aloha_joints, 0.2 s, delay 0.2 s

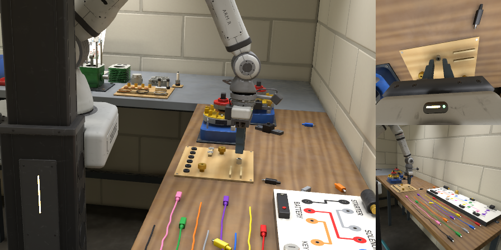R joints 91 37 117 0 25 12, 54 -466 47, 0 0 -100, -98 22 0, 21. Torso joints 548. Base. Camera -1195 -299 473, 96 -2 -28, -1 -100 4
[1.584, 0.650, 2.048, 0.003, 0.440, 0.201, 0.19, 0.548, 0.000, 0.000, 0.000]

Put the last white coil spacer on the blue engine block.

[1.584, 0.686, 2.041, 0.006, 0.413, 0.204, 0.22, 0.548, 0.000, 0.000, 0.000]
